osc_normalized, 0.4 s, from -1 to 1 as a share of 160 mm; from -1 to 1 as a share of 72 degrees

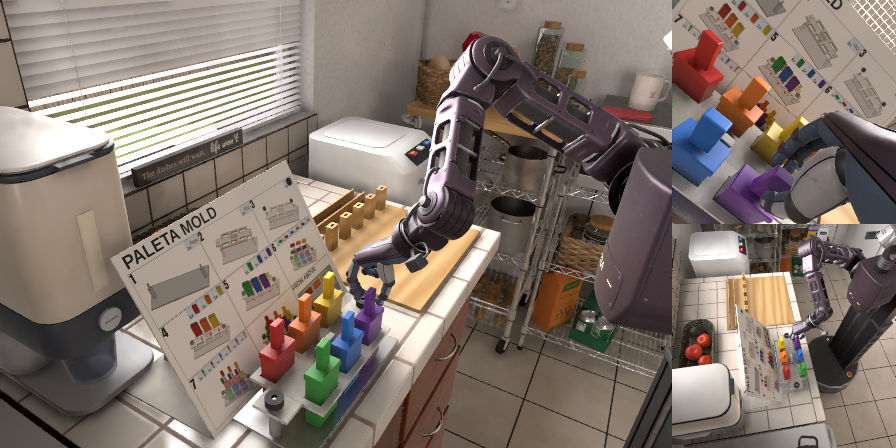R 467 54 142, 2 1 -100, 97 -24 2, 23, tips 12 22 105, 20 57 105, 5 57 105, -9 34 55, -19 33 47. Base. Camera 353 724 643, 22 -85 -48, -96 -27 3

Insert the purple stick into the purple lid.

[-0.016, -0.009, 0.134, 0.000, 0.000, 0.000, 0.30, 0.000, -0.038, 0.000, 0.000, 0.038, 0.000, 0.000, 0.031, -0.001, 0.000, 0.000, 0.000, 0.000, 0.003, 0.012, 0.000, 0.000, 0.000]
